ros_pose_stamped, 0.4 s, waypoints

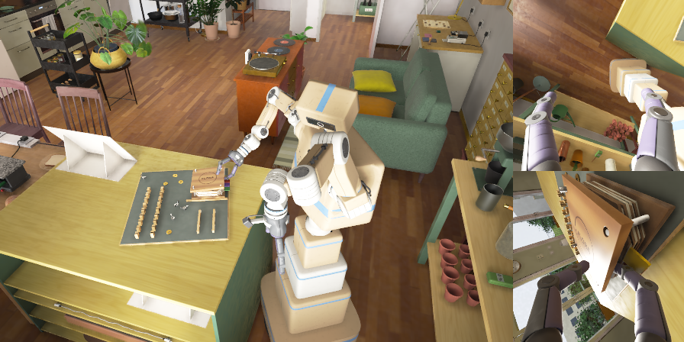R 407 -365 92, 78 36 -51, -57 7 -82, 29, tips 0 -22 146, 0 24 146. L 339 425 442, 0 0 -100, 0 -100 0, 126, tips 0 75 146, 0 -74 147. Base. Camera 519 1038 1241, -16 -76 -63, -98 22 -1
right_pose: {position: {x: 0.4069, y: -0.3654, z: 0.0921}, orientation: {x: -0.653, y: 0.576, z: -0.201, w: 0.450}}
right_gripper: {position: 0.0291}
right_thumb: {thumb_x: 0.0000, thumb_y: -0.0216, thumb_z: 0.1459}
right_index: {index_x: 0.0000, index_y: 0.0240, index_z: 0.1461}
left_pose: {position: {x: 0.3391, y: 0.4246, z: 0.4423}, orientation: {x: 1.000, y: 0.000, z: -0.001, w: 0.000}}
left_gripper: {position: 0.1261}
left_thumb: {thumb_x: 0.0000, thumb_y: 0.0745, thumb_z: 0.1460}
left_index: {index_x: 0.0000, index_y: -0.0741, index_z: 0.1465}
base: {forward: 0.0000, left: 0.0000, turn_left: 0.000}

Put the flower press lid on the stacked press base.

right_pose: {position: {x: 0.3800, y: -0.3759, z: 0.1049}, orientation: {x: -0.654, y: 0.575, z: -0.201, w: 0.449}}
right_gripper: {position: 0.0376}
right_thumb: {thumb_x: 0.0000, thumb_y: -0.0216, thumb_z: 0.1460}
right_index: {index_x: 0.0000, index_y: 0.0322, index_z: 0.1474}
left_pose: {position: {x: 0.3386, y: 0.4239, z: 0.4428}, orientation: {x: 1.000, y: 0.000, z: -0.002, w: 0.001}}
base: {forward: -0.0001, left: -0.0001, turn_left: 0.000}
